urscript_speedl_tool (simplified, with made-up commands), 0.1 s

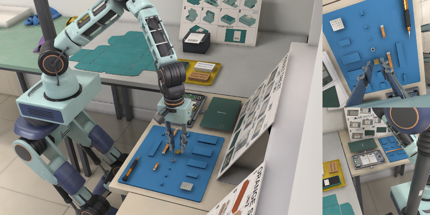R -9 820 951, 0 100 0, -93 0 37, 26. Base. Camera 1642, -4 57 82, 100 8 0

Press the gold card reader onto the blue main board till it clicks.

speedl(in_tool([0.001, 0.000, 0.020, -0.03, 0.03, 0.01]), a=5)
rq_move(207)
set_base([0.000, 0.000, 0.00])
